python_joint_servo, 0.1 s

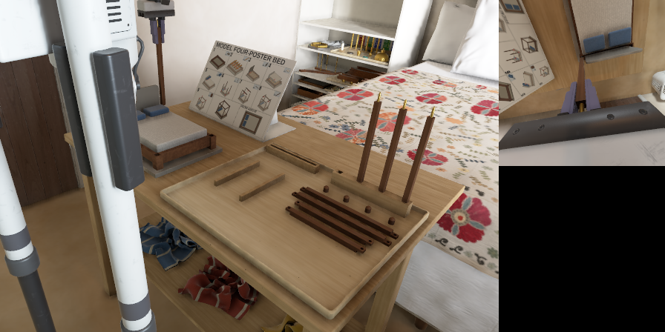R joints -54 103 84 40 86 103 118, 809 375 314, 1 0 -100, -97 26 -1, 13. Torso joints 665. Base. Camera -175 -510 571, 77 40 -49, 49 -87 5
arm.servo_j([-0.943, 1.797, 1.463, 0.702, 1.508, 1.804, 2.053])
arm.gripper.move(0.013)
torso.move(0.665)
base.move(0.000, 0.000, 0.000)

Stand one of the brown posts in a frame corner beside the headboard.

arm.servo_j([-0.962, 1.778, 1.466, 0.743, 1.511, 1.783, 2.033])
arm.gripper.move(0.006)
